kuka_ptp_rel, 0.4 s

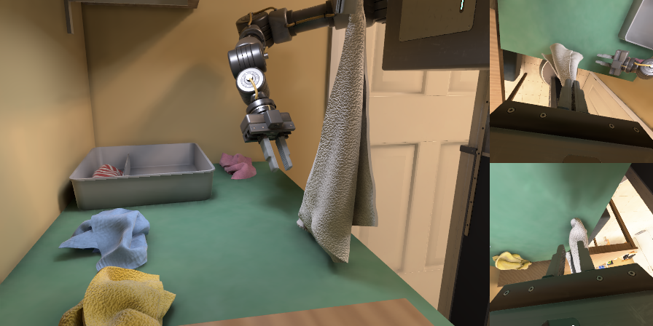R joints 80 31 -111 108 -34 6 57, 419 -48 116, -18 62 -76, -96 -27 0, 24. L joints 123 37 -93 133 -70 29 20, 386 161 400, 0 -21 -98, 11 -97 21, 3. Torso joints 783. Base. Camera 617 674 301, -16 -96 -24, -99 16 0

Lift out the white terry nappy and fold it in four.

R: PTP_REL {A1 0.14, A2 -4.88, A3 0.59, A4 -6.17, A5 -0.68, A6 6.05, A7 -3.58}
L: PTP_REL {A1 -0.10, A2 0.51, A3 0.34, A4 0.40, A5 0.09, A6 -0.27, A7 6.64}
L: GRIP(4.7)
